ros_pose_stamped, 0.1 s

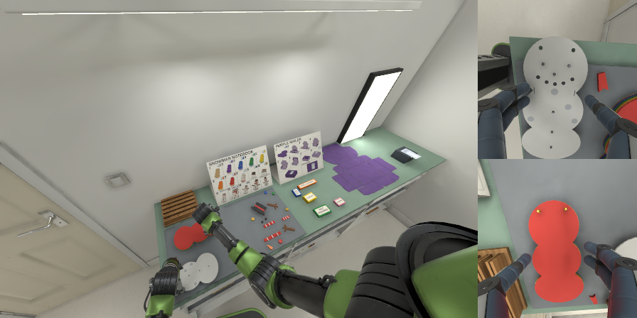R 565 70 946, 0 1 -100, -98 -21 0, 80, tips 0 -49 145, 12 48 147, -12 48 147. L 354 210 912, 0 0 -100, 98 18 0, 83, tips 0 50 145, 12 -49 146, -12 -50 147. Base. Camera 114 -17 1819, 72 -16 -68, -21 -98 0
right_pose: {position: {x: 0.5647, y: 0.0696, z: 0.9456}, orientation: {x: -0.776, y: 0.630, z: 0.003, w: 0.001}}
right_gripper: {position: 0.0804}
right_thumb: {thumb_x: 0.0000, thumb_y: -0.0493, thumb_z: 0.1455}
right_index: {index_x: 0.0115, index_y: 0.0482, index_z: 0.1467}
right_middle: {middle_x: -0.0115, middle_y: 0.0482, middle_z: 0.1467}
left_pose: {position: {x: 0.3545, y: 0.2098, z: 0.9123}, orientation: {x: 0.641, y: 0.767, z: 0.002, w: 0.002}}
left_gripper: {position: 0.0826}
left_thumb: {thumb_x: 0.0000, thumb_y: 0.0501, thumb_z: 0.1449}
left_index: {index_x: 0.0115, index_y: -0.0494, index_z: 0.1464}
left_middle: {middle_x: -0.0115, middle_y: -0.0498, middle_z: 0.1467}
base: {forward: 0.0000, left: 0.0000, turn_left: 0.000}

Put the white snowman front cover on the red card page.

right_pose: {position: {x: 0.5646, y: 0.0695, z: 0.9456}, orientation: {x: -0.776, y: 0.630, z: 0.003, w: 0.001}}
right_gripper: {position: 0.0805}
right_thumb: {thumb_x: 0.0000, thumb_y: -0.0498, thumb_z: 0.1455}
right_index: {index_x: 0.0115, index_y: 0.0487, index_z: 0.1466}
right_middle: {middle_x: -0.0115, middle_y: 0.0481, middle_z: 0.1467}
left_pose: {position: {x: 0.3501, y: 0.2095, z: 0.9106}, orientation: {x: 0.638, y: 0.770, z: 0.001, w: 0.001}}
left_gripper: {position: 0.0825}
left_thumb: {thumb_x: 0.0000, thumb_y: 0.0504, thumb_z: 0.1449}
left_index: {index_x: 0.0115, index_y: -0.0489, index_z: 0.1464}
left_middle: {middle_x: -0.0115, middle_y: -0.0494, middle_z: 0.1467}
base: {forward: 0.0001, left: 0.0001, turn_left: 0.000}
